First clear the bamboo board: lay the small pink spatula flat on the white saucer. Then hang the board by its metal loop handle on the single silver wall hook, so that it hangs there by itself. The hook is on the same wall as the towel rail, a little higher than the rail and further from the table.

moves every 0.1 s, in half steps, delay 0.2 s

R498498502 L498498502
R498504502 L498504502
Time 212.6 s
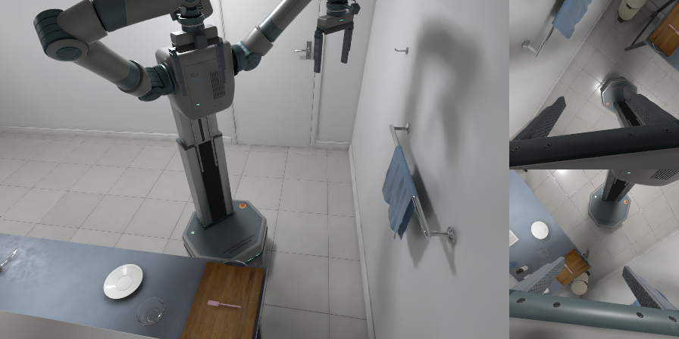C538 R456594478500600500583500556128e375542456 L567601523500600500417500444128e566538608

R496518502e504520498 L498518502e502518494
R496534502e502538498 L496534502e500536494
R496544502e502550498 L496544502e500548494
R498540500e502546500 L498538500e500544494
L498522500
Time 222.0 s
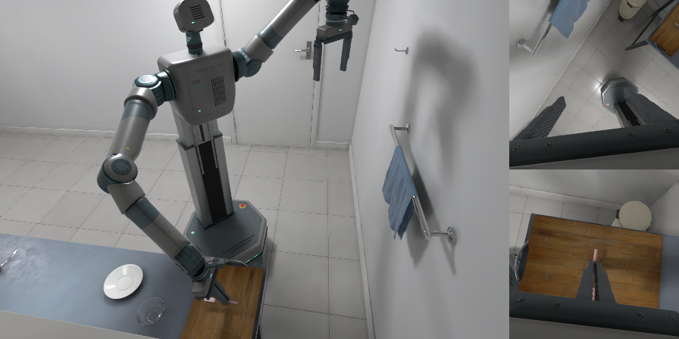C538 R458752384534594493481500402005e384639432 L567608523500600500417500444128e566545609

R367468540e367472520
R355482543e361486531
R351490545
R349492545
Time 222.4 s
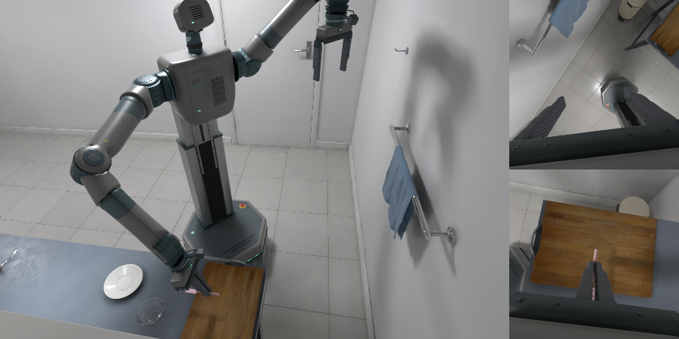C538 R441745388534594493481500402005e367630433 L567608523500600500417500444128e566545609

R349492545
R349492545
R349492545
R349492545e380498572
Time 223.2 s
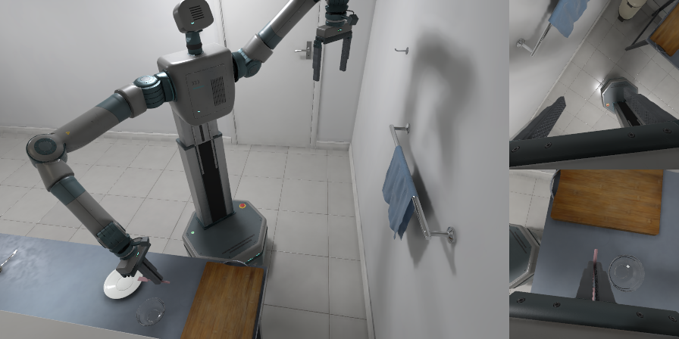C538 R395743401534594493481500402005e325627451 L567608523500600500417500444128e566546608

R361518541
R377534536
R397542529
R423542523
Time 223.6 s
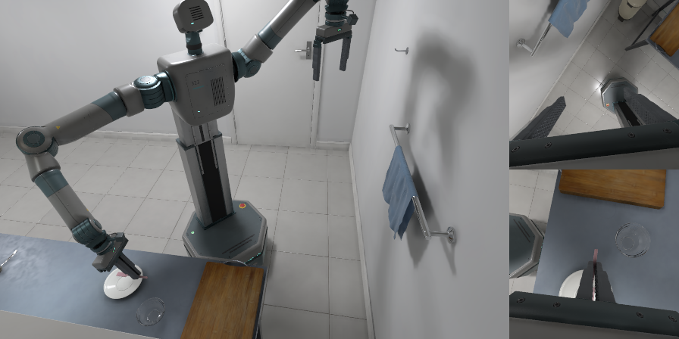C538 R370745408534594494481500402005e309626465 L566608523500600500417500444128e566546608

R447536518
R468524511
hold
hold
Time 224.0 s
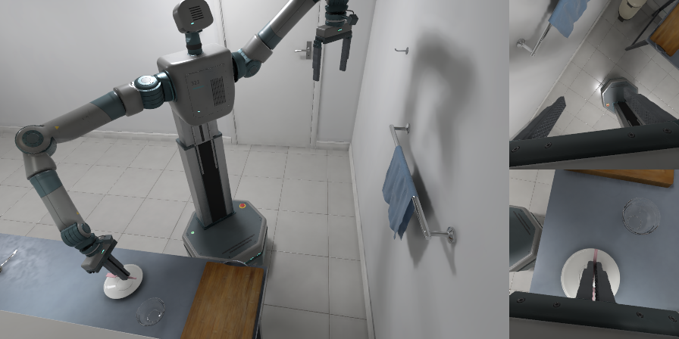C538 R360751411534594494481500402005e307627467 L566608523500600500417500444128e566546608

hold
hold
R502504504
R504510504
R504520506
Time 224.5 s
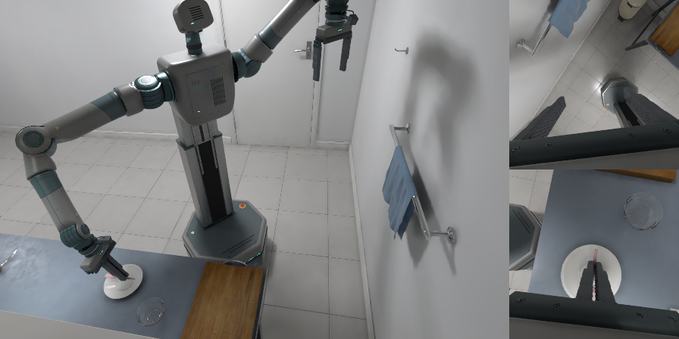C538 R359752411534594494481500402005e307627467 L566608523500600500417500444128e566546608

R504528506
R504528506
R504526504
R502518504
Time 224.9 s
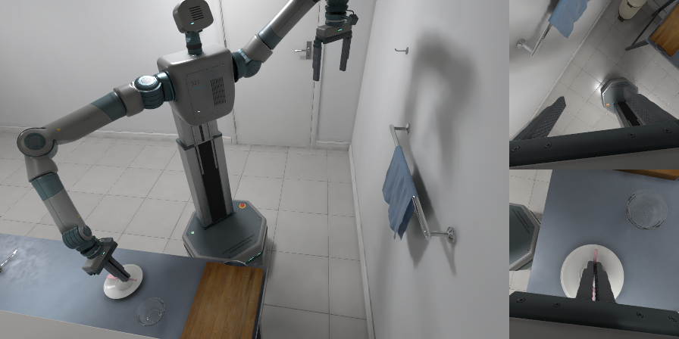C538 R360756412534594494481500402005e309628466 L566608523500600500417500444128e566546608

R502512504
hold
R500502502
hold
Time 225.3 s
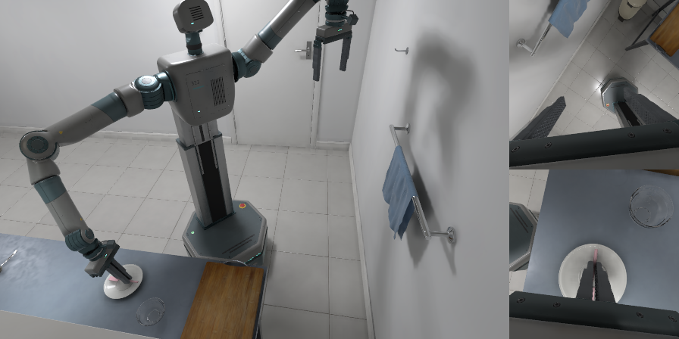C538 R360759412534594494481500402005e310630464 L566608523500600500417500444128e566546608

hold
hold
R500498502500500500525 L500508508498498500460
L500518514496494502460
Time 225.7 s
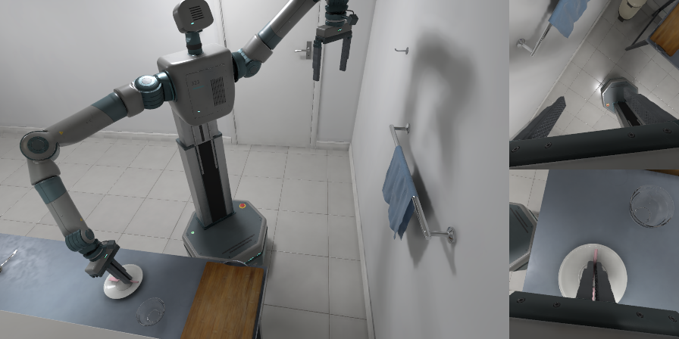C538 R360759412534594494481500402005e311630464 L566608523500600500417500444128e566546608

L501534524492490504460
L503550532490486506460
R500488504 L505570544486480510460
R500480504 L506586554482474513478
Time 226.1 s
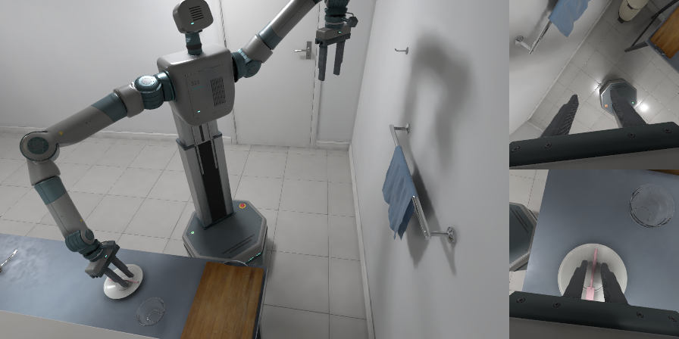C538 R360760412534594494481501402030e311630464 L566612525499600497419497441048e568548613

R498464502 L506604564478470515500
R496446504 L506616572476466515500
R488424504 L506624574475464517500
R478408507 L506626574475464517500e544668633
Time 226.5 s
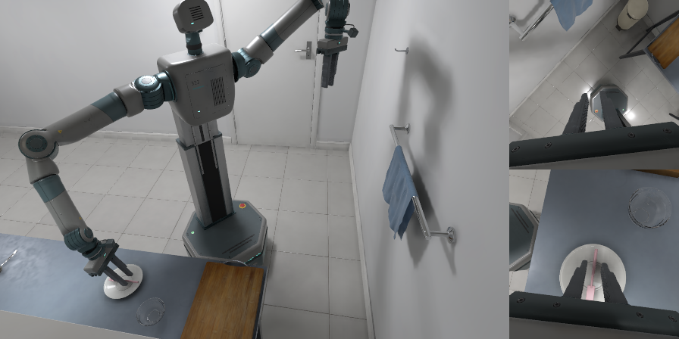C538 R360757412534594494481500402030e310629465 L567625532494599488428487432026e572556623

R470400507 L504620570475466517500
R464400509 L504610564476468515500
R460408509 L502600554480472515500
R462418509 L497592542484474513500
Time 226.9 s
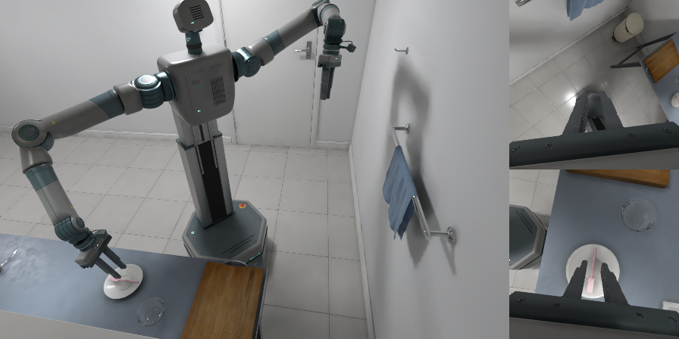C538 R357743413534594494481500402030e303624472 L569644543489596473444471422026e579580644

R464426509 L493586532484478511500e495728538
R468436507e472494547 L485586521486478510500e487730516
R472446507 L476588507486480508500
R480460507 L464592487488480508500
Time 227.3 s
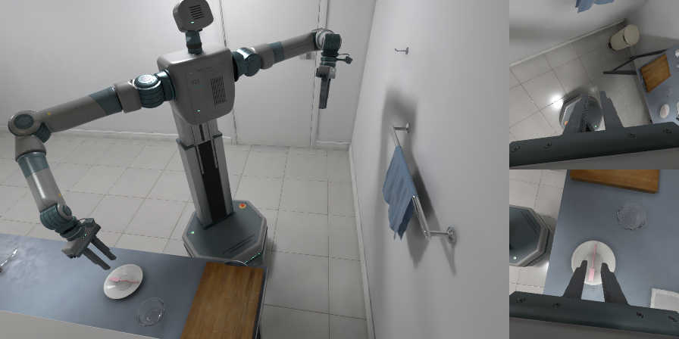C538 R351730414534594494481500402030e297621481 L569658550487592462457460419026e581614657

R488476504500500500500 L449592466490484506500
R494488502 L440582450492488504500e502526488
L440568444494492504500e517490469
L444554442e522516451
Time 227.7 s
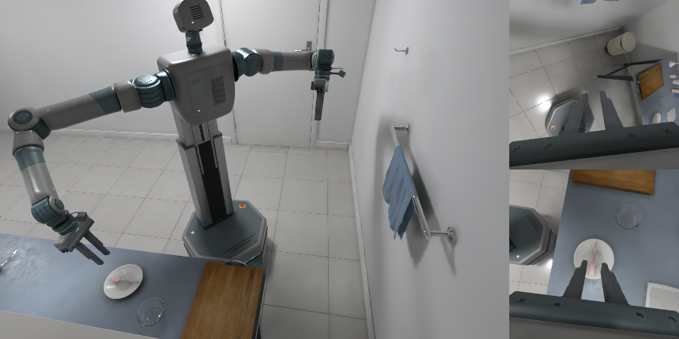C538 R348724415534594494481500402030e293620486 L563673547487588455467453418026e578642657

L448546442e520558431
L440550432496498502500e509612400
L427560416
L417568405496496502500
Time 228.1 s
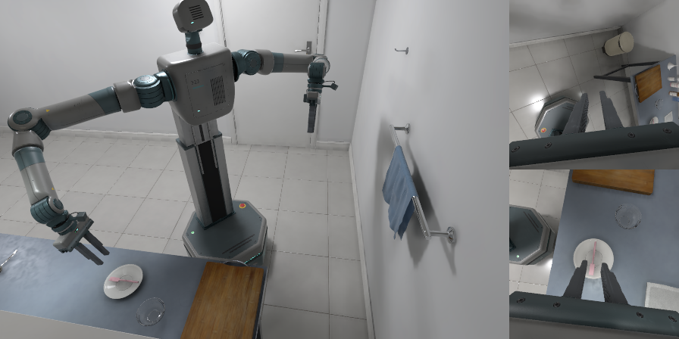C538 R348724414534594494481500402030e293620487 L555682538487587453470452418026e580644651

L411570397
L411570397496496500500
L409570397496496500500
L409572399
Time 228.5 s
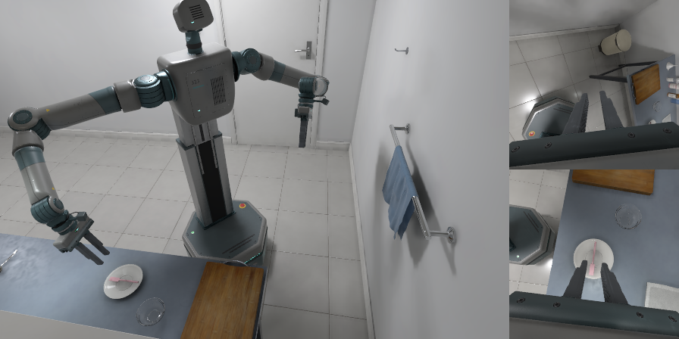C538 R348724414534594494481500402030e293620487 L542693524487587452472450418026e579666632

L411572399496496502500
L411572399
L413572399496496502500
L411572399
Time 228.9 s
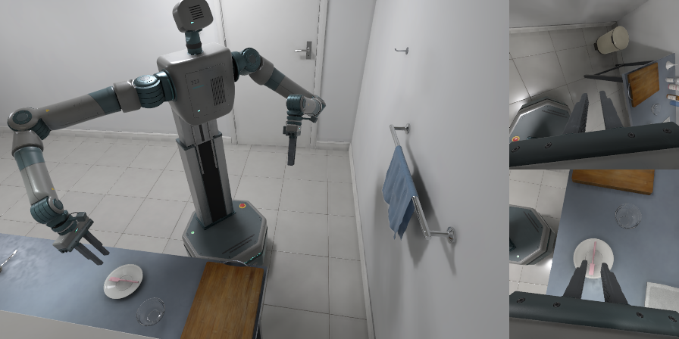C538 R348724414534594494481500402030e293620487 L528704507487586450474449418026e572684610

L411574399496496500500
L411574399496496502500
L411574399496496502500
L411572401496496502500
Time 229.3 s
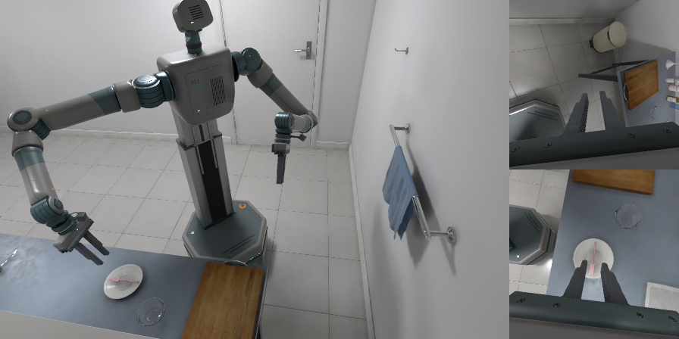C538 R348724414534594494481500402030e293620487 L515716491488585449476447418026e559697594

L413574401496496502500e397550423
L413574401496496502500
L413574401496496502500
L413572399496496500500
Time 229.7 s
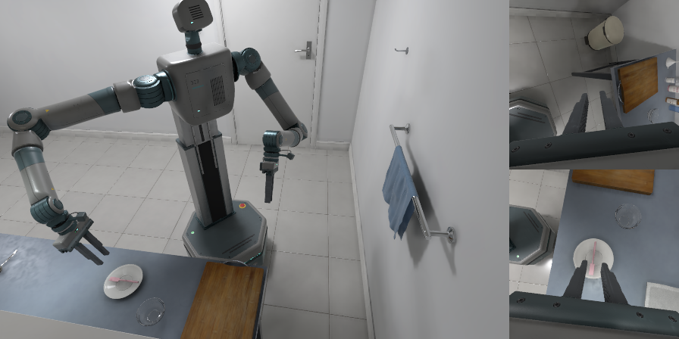C538 R348724414534594494481500402030e293620487 L501727475488584447479446419026e545706581

L413572399496496500500
L413574399496496500500e410512427
L415574401496496502500e412506429
L419570405496496502500e416500431
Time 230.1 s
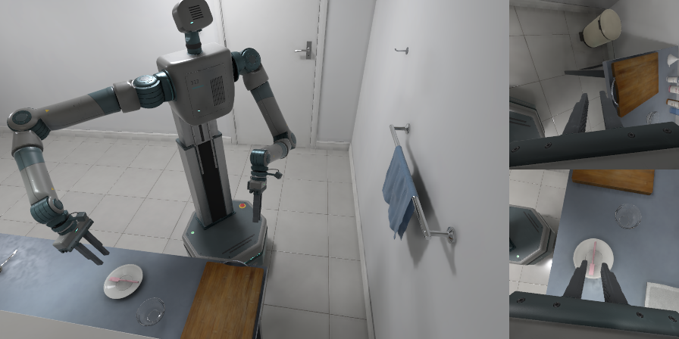C538 R348724414534594494481500402030e293620487 L487739459488583446480445419026e530711570

L427564412496496502500e420496435
L436554424e428492444
L448544438e438492452
L461534455498498502500e453492464
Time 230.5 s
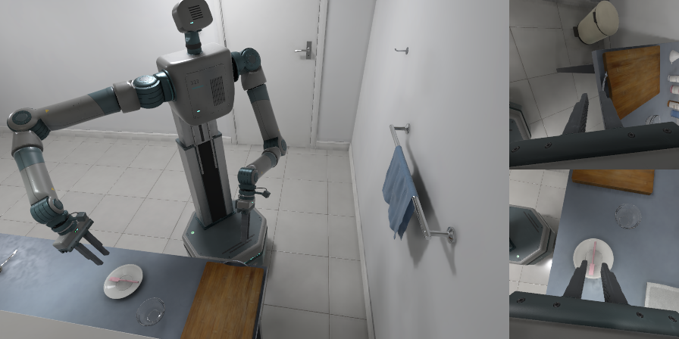C538 R348724414534594494481500402030e293620487 L474750444489583445482444419026e516712559

L473524469e467494473
L483514483e479494483
L494506492498498500500e490496490
hold
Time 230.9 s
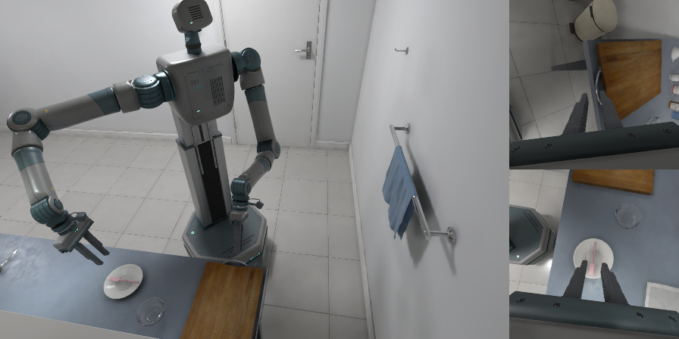C538 R348724414534594494481500402030e293620487 L468755436489582444483443419026e508710553

hold
hold
L500498502
hold
hold
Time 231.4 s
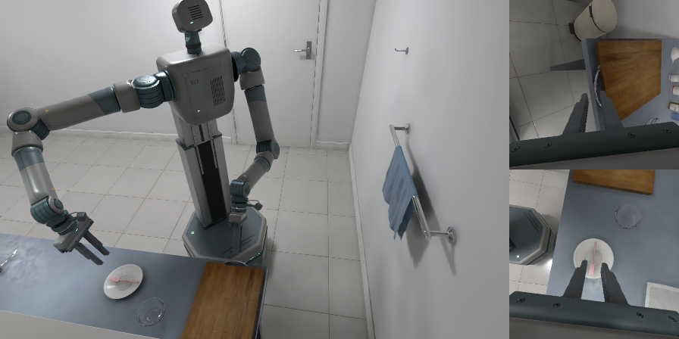C538 R348724414534594494481500402030e293620487 L467756436489582444484443420026e507710552

L500496504
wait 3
L498512492
L495526482
L493540470
L493546466
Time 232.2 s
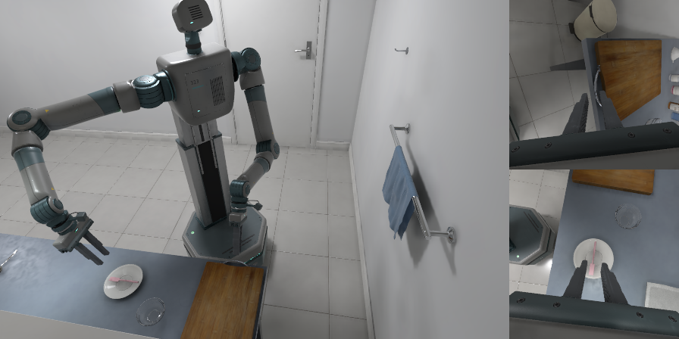C538 R348724414534594494481500402030e293620487 L467757435489582444484443420026e507710552

L495542474
L498532486
L500518506
L505508524
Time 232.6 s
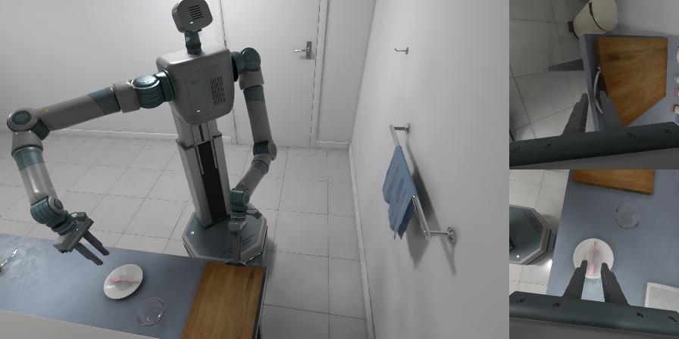C538 R348724414534594494481500402030e293620487 L466764430489582444484443420026e503709549

L507502542
L510500550498498500500
L507502546490498502500
L507504534480500505500
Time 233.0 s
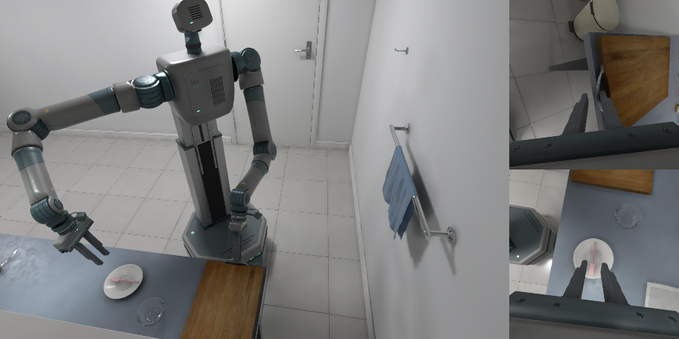C538 R348724414534594494481500402030e293620487 L466765433489582443484442420026e503710551

L505504518466500507500e516530570
L502504506458502509500e510530572
L502502498454504509500
L502498494452506510500
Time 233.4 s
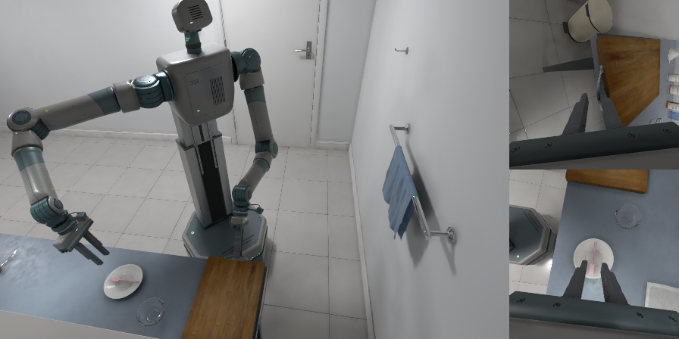C538 R348724414534594494481500402030e293620487 L467765437488574434486433427026e505714560

L504496488452508512500
L506492486452512512500
L507488484452514512500
L508488486454518511500
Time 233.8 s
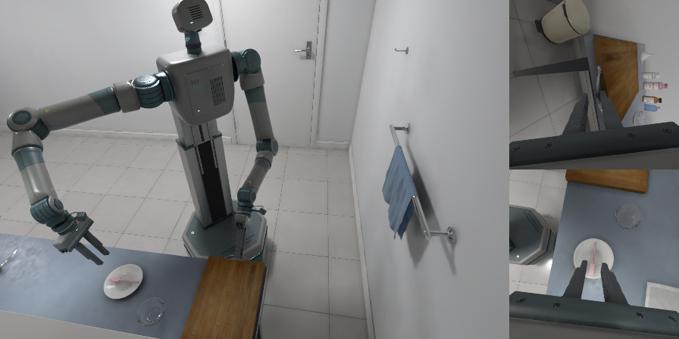C538 R348724414534594494481500402030e293620487 L467765436481554418488416447026e507718570

L510488486454518513500
L510486488454518515500
L510488492453516518500
L508488494455514517500
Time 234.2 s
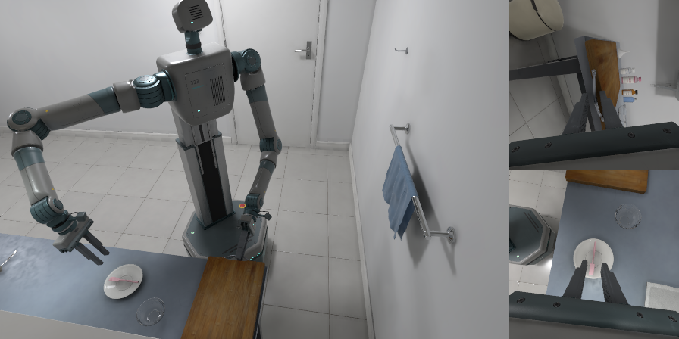C538 R348724414534594494481500402030e293620487 L468764433471532410490405470026e511718572

L506488496458510515500
L504488500466508511500
hold
L500492504488502504500
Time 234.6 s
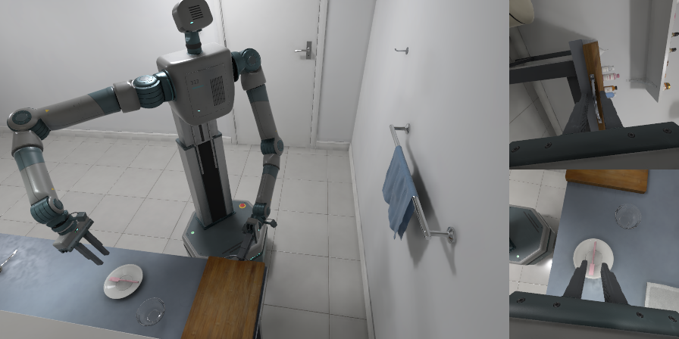C538 R348724414534594494481500402030e293620487 L469763431463507408498400493026e513715566

hold
L500496502
hold
hold
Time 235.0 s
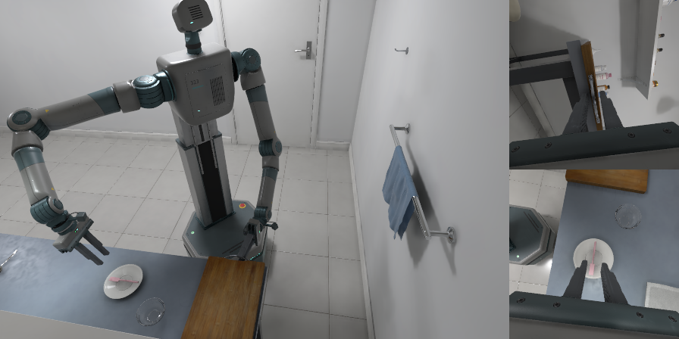C538 R348724414534594494481500402030e293620487 L469762431461500408500400500026e511715563

L500498502500500500474
hold
hold
hold
hold
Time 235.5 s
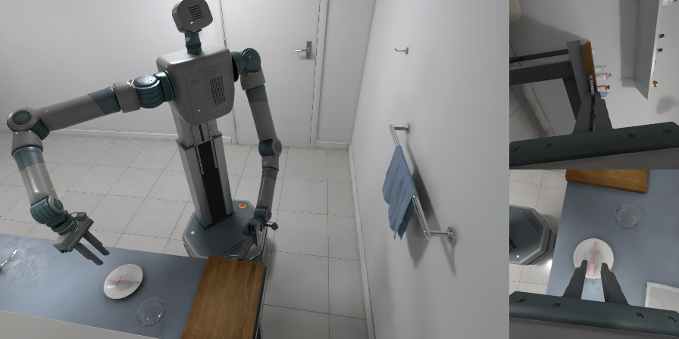C538 R348724414534594494481500402030e293620487 L469762431461500408500400500005e510715563

hold
L500484502
L500468502500500502500
L500438500500500504500
L500408500500500506500
L500378500498498508500
L500356500498498510500
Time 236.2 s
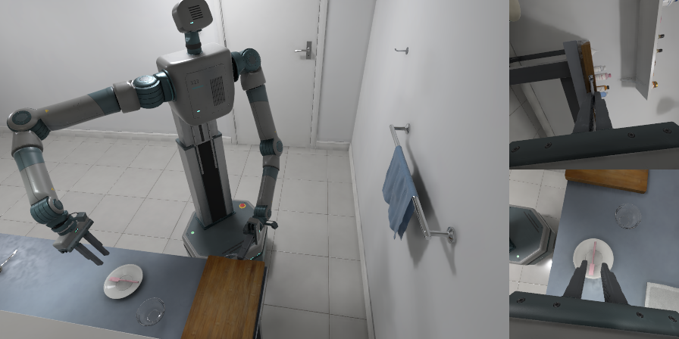C538 R348724414534594494481500402030e293620487 L469759431461501408500400499006e512715565

L500344498498498510500
L500338496498498512500
L498336494498498512500
L498336490498496512500
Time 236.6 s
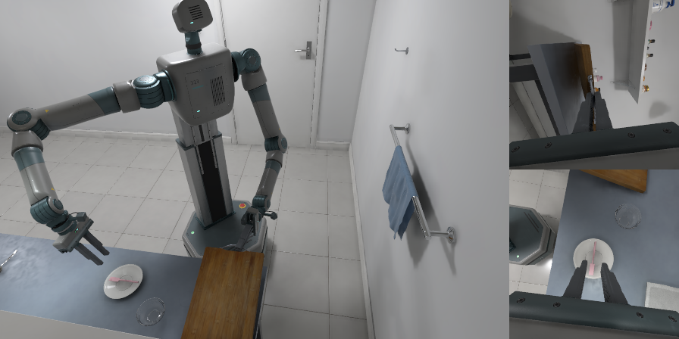C538 R348724414534594494481500402030e293620487 L469741430463500407504400498006e519715571

L498336488498494510500
L497338484500492510500e483498479
L497340480500492510500e475496467
L497344476500490510500e469494455
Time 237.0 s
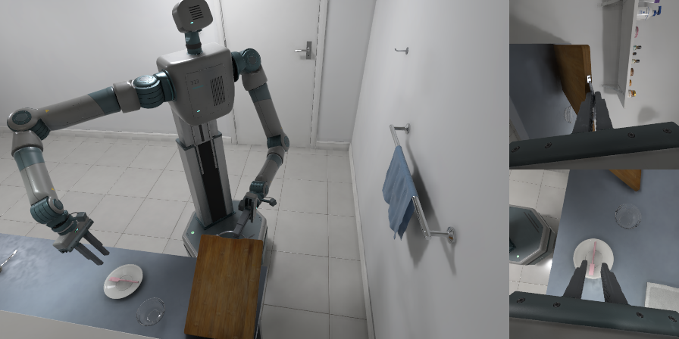C538 R348724414534594494481500402030e293620487 L469713428465499406511401497007e520715572

L497352472500490510500
L495362470500488508500
L495378466500486508500
L495394466500486506500
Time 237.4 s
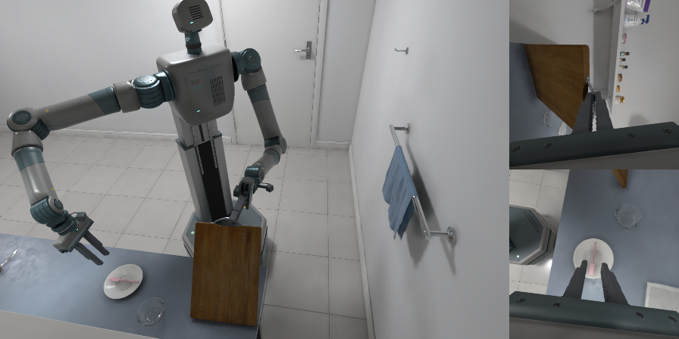C538 R348724414534594494481500402030e293620487 L469693424469500405516401495007e516715567

L499406470500486504500
L505412478498488502500
L520416497498488502500e473486465
L539420519498490502500
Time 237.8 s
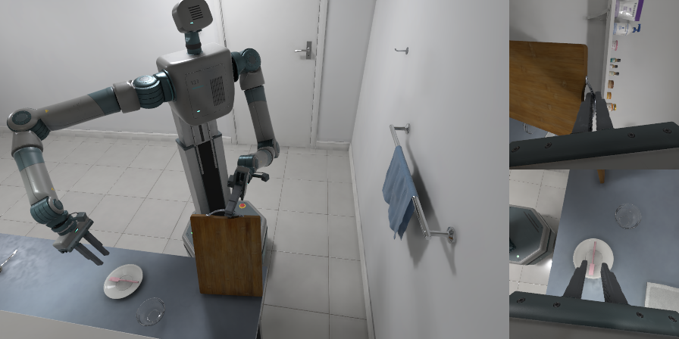C538 R348724414534594494481500402030e293620487 L468677418476501403519402495007e506713558

L565428544498490502500
L588442561498490502500
L609458577498488502500e556512546
L619468586498486502500e564514560
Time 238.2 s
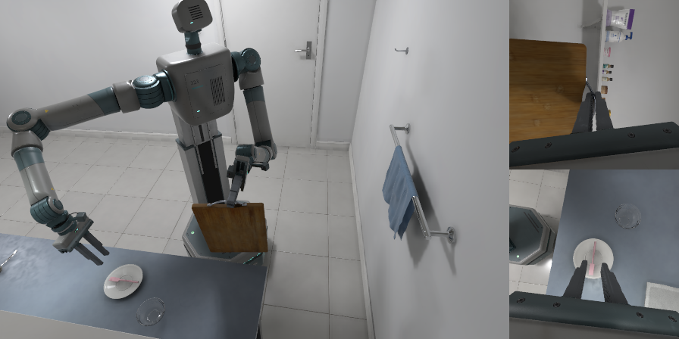C538 R348724414534594494481500402030e293620487 L472665419482501402520402495007e505711554

L627474592498486500500
L627478594498484500500
L629480594498484500500
L629482596496482500500e561508582
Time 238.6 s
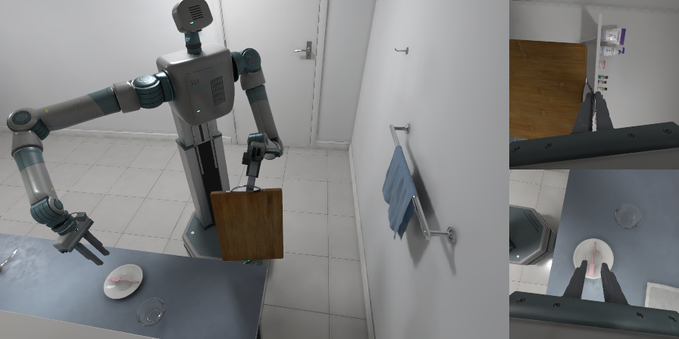C538 R348724414534594494481500402030e293620487 L490660431489501401520402497007e515713562

L629484596496482500500
L629484596496482500500
L629486596498482500500
L629488598498480502500e555494594
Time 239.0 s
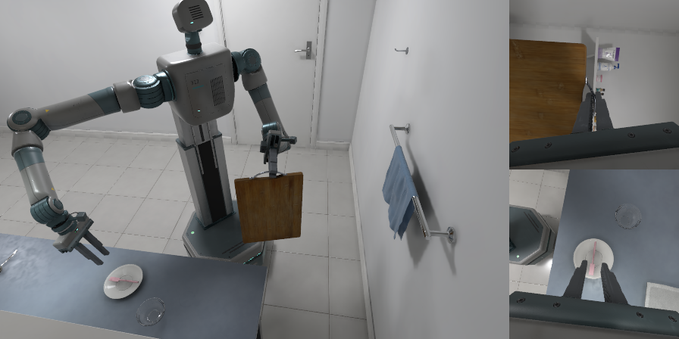C538 R348724414534594494481500402030e293620487 L510658445497501400520402499007e525714574

L629490600498480500500e551492598
L629490600498478500500e547490601
L629488602498478500500e541490601
L627488604498476500500e535486603
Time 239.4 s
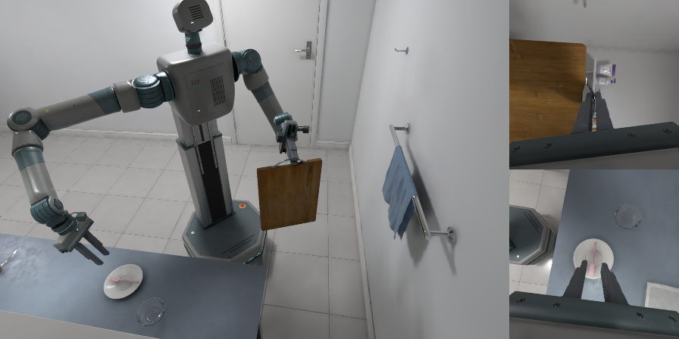C538 R348724414534594494481500402030e293620487 L530657459507501400520402501007e534714589

L626488606498476500500e531484603
L624488606498476500500e525482605
L622488608498476500500e519480605
L622488610498476500500e513478604
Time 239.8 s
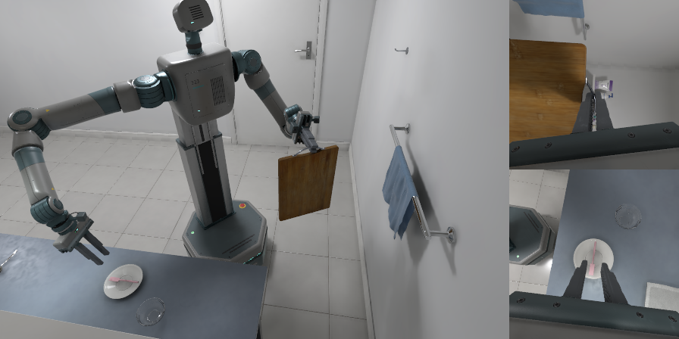C538 R348724414534594494481500402030e293620487 L549656475518501402520402503007e541711605

L620488612498474500500e509476602
L618486614498472500500e505478598
L616482616498472500500
L614482620498472500500
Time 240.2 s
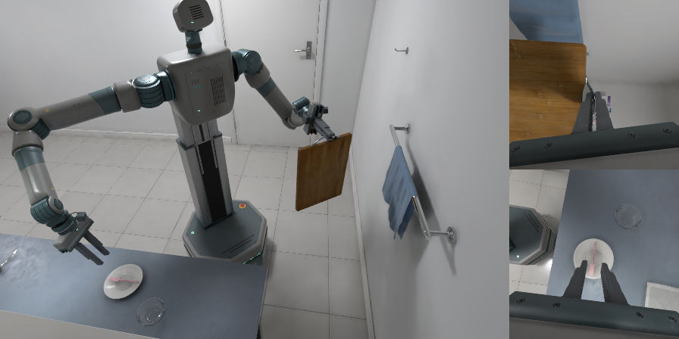C538 R348724414534594494481500402030e293620487 L568655491530501405520402505007e545707622

L612480622498472500500
L610478624498470500500e483478583
L608476627498468500500e480478577
L606474629498468500500e480480571
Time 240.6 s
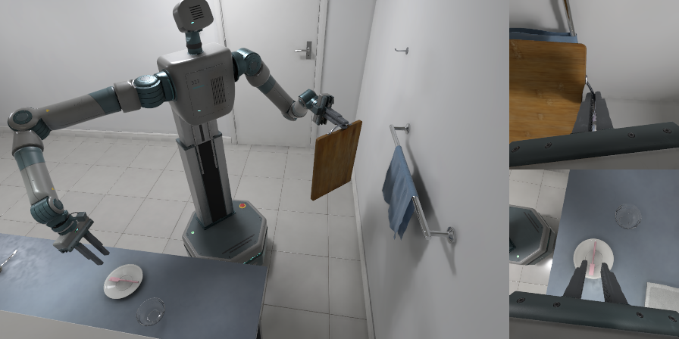C538 R348724414534594494481500402030e293620487 L586653509543501410519402508007e545702638

L602472631498468498500e478480567
L598470633496468498500e476482561
L594466635496468498500
L590462637498468500500
